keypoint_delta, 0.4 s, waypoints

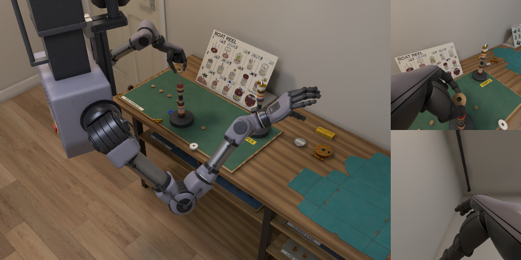R 361 874 1125, 98 18 8, 19 -98 -1, 96, tips 15 -12 123, 26 105 124, 5 106 125, -16 106 122, -40 102 103. L -89 1058 1635, 21 87 -44, -84 -8 -54, 14, tips 16 -26 125, 22 -66 125, 5 -45 65, -12 -42 57, -28 -40 52. Base. Camera 1369, -1 66 75, 100 1 0

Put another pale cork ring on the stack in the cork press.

R500500500i500500500r500500500 L500522500512501507489499493t502492499i499507498m500500500r500500499l500500500 B500500500
